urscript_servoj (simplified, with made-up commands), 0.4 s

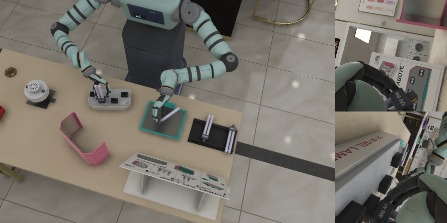R joints 59 51 -35 108 -119 47 93, 612 -71 84, 82 26 -51, -30 96 1, 26, tips 12 19 104, 20 57 105, 5 58 105. L joints 69 69 -56 118 23 -77 78, 654 238 111, 67 34 -66, -74 38 -56, 27, tips 14 -18 104, 20 -58 106, 6 -57 105. Torso joints 135. Base. Camera 1225 412 1406, -43 -11 -90, -29 96 2
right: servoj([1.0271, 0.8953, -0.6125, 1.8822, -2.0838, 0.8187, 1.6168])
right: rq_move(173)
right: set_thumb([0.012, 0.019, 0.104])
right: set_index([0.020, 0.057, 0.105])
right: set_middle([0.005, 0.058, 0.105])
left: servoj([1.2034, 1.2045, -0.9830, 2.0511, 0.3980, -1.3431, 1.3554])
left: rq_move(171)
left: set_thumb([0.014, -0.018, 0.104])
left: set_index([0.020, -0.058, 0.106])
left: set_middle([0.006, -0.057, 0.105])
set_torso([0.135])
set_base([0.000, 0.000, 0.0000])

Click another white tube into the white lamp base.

right: servoj([0.9563, 0.8518, -0.5889, 1.8859, -2.1774, 0.7705, 1.7236])
right: rq_move(223)
right: set_thumb([0.017, 0.054, 0.089])
right: set_index([0.018, 0.038, 0.099])
right: set_middle([0.005, 0.042, 0.098])
left: servoj([1.2059, 1.1987, -0.9859, 2.0376, 0.3942, -1.3336, 1.3507])
left: rq_move(217)
left: set_thumb([0.016, -0.039, 0.099])
left: set_index([0.019, -0.047, 0.103])
left: set_middle([0.005, -0.048, 0.102])
